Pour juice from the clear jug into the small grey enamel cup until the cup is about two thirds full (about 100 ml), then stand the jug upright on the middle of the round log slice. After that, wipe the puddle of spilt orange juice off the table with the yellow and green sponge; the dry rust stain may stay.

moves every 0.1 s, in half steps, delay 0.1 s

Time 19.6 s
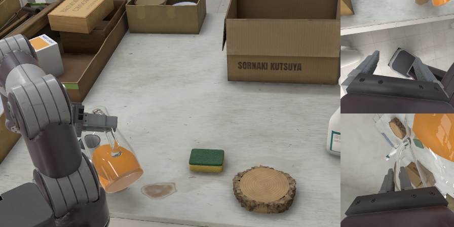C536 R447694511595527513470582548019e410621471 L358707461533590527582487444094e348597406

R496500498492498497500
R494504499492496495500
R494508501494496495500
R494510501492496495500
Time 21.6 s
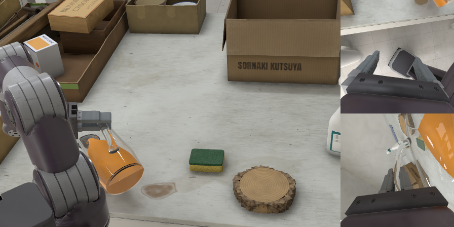C536 R442695517598517512481594527019e405628477 L358707461533590527582487444094e348597406

R498494496498500500500
hold
R498492496
R498492496498500498500
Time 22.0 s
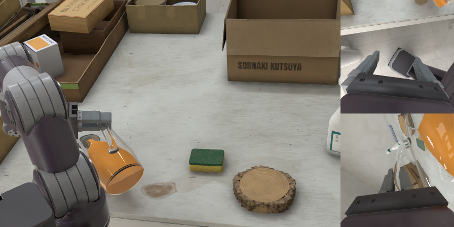C536 R442695517598517512480594527019e405628477 L358707461533590527582487444094e348597406

R498490498496500498500
R496490500496500498500
R496490500496500498500
R496490500496500496500
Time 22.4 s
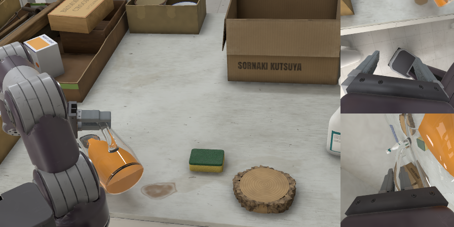C536 R442695517598517512481595525019e405628477 L358707461533590527582487444094e348597406

R496488500
R498488500496500498500
R498490500
R498492498498500498500
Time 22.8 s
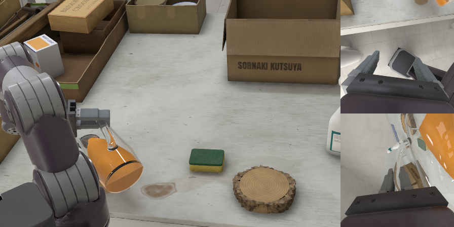C536 R442694518598516511482595524019e405628477 L358707461533590527582487444094e348597406

hold
hold
hold
hold
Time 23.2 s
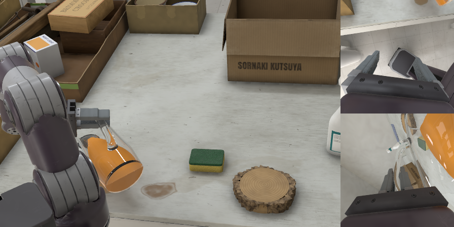C536 R442694518598515511482596524019e405629477 L358707461533590527582487444094e348597406

R498490498496500498500
R496490500
hold
R498492498498500498500
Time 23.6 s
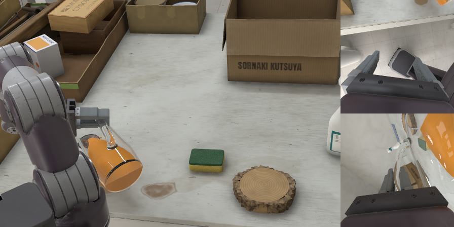C536 R441694518598515511483596523019e404629478 L358707461533590527582487444094e348597406

hold
hold
hold
hold
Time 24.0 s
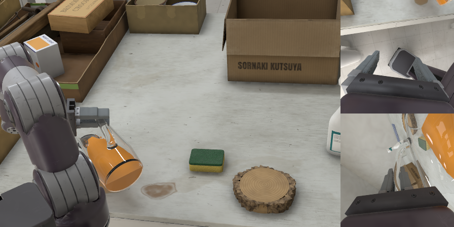C536 R441693519598515511483596523019e404629478 L358707461533590527582487444094e348597406

hold
hold
R501494494
R503500488504500502500e505502490 Le500500504
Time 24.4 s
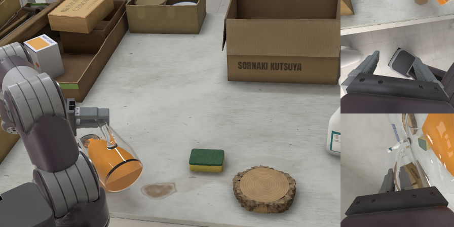C536 R441693518598515511483596523019e404629478 L358707461533590527582487444094e348597406

R508506483510500505500
R510506477515500510500
R515502471519500512500
R519494468523502514500
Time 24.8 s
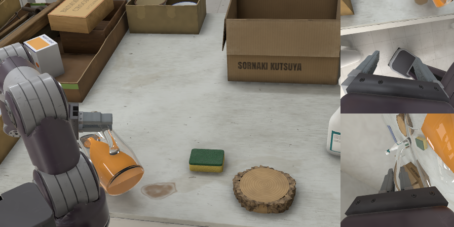C536 R444696515597521514475591534019e407626474 L358707461533590527582487444094e348597406

R524486466525504515500
R536484468525508515500
R548486467525512515500
R560490466525516513500
